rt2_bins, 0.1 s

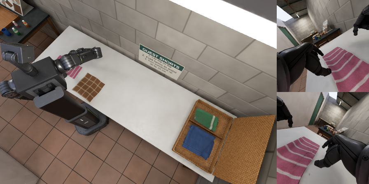R 478 -216 125, 14 41 -90, 80 49 34, 32, tips 13 9 105, 13 70 105, 5 37 62, -8 34 55, -18 33 50. L 404 -75 126, 42 -12 -90, -86 -38 -35, 32, tips 13 -9 104, 13 -70 106, 5 -36 62, -8 -34 55, -18 -33 50. Base. Camera -680 -354 1583, 28 -19 -94, -50 -87 3

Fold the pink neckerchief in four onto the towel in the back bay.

0 128 128 128 128 128 128 155 128 128 128 128 128 128 128 128 128 128 128 128 128 128 128 128 128 128 128 128 128 154 128 128 128 128 128 128 128 128 128 128 128 128 128 128 128 126 123 132
